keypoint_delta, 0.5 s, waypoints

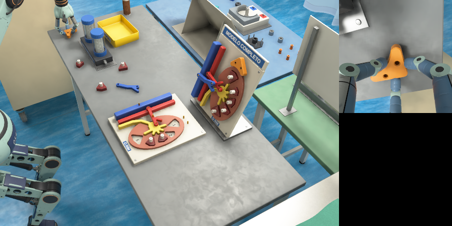R -504 1078 1577, 0 100 0, -96 0 27, 31, tips 0 -23 146, 20 12 146, -20 12 146. Base. Camera 1104, 0 73 68, 100 0 0

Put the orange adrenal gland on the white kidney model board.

R499472497487500504515501497t500515493i483490492m518489491 B500500500
